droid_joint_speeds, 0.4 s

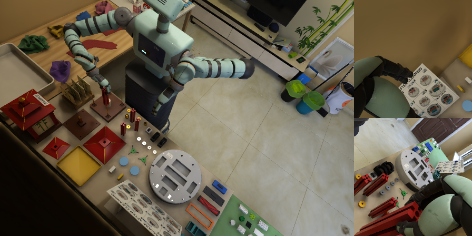R joints 55 50 -46 117 115 -81 -5, 371 -62 325, 4 5 -100, -9 99 5, 19, tips 13 26 105, 18 58 106, 3 57 107. L joints 11 127 19 123 131 -74 68, 365 294 555, 1 0 -100, -100 -1 -1, 81, tips 13 10 103, 18 -89 104, 3 -90 105. Torso joints 356. Base. Camera 822 512 1320, -51 -15 -85, -59 78 22

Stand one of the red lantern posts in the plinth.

[-0.03, -0.01, -0.01, 0.00, -0.04, 0.02, -0.02, 0.95, 0.000, 0.000, 0.000, 0.000, 0.000, 0.000, 0.000, 0.000, 0.000, 0.00, 0.00, 0.00, 0.00, 0.00, 0.00, 0.00, 0.00, 0.000, 0.000, 0.000, 0.000, 0.000, 0.000, 0.000, 0.000, 0.000, 0.000, 0.000, 0.000, 0.000]
